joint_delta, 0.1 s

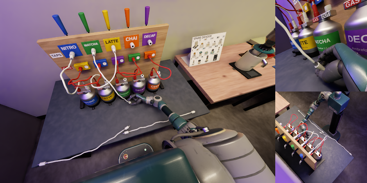R joints 7 25 -22 67 126 -52 -56, 478 -62 32, -8 90 -44, 90 25 36, 12, tips 15 33 124, 24 59 125, 7 59 125, -10 43 56, -22 42 51. Torso joints 732. Base. Head -16 56. Camera 120 -23 721, 54 -15 -83, -28 -96 0

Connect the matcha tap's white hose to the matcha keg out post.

R521540423502591536462489t502524491i497486495m499487494r500500500l500500500 B500500500
